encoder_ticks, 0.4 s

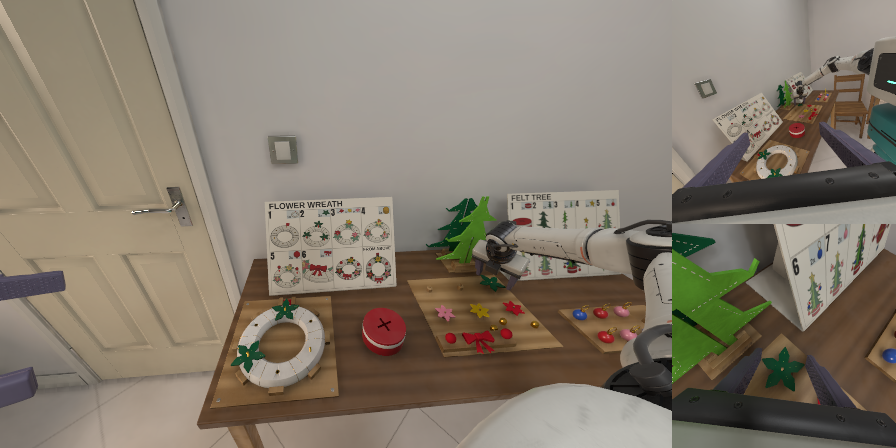R joints 31 87 -61 63 -112 50 77, 313 -826 814, 4 -51 -86, -100 -8 0, 81. L joints 42 36 -9 107 -68 86 -38, 437 97 1164, 3 -96 -28, -100 -2 -3, 128. Torso joints 370. Base. Head -36 30. Camera 143 -53 1364, 70 -51 -50, -59 -81 0
2402,3041,1349,2763,775,2611,2923,81,2531,2452,1951,3260,1271,3023,1617,128,370,0,0,2048,1639,2390

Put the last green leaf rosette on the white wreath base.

2501,3139,1286,2879,806,2625,2856,78,2529,2452,1951,3261,1270,3023,1615,128,371,0,0,2048,1640,2391
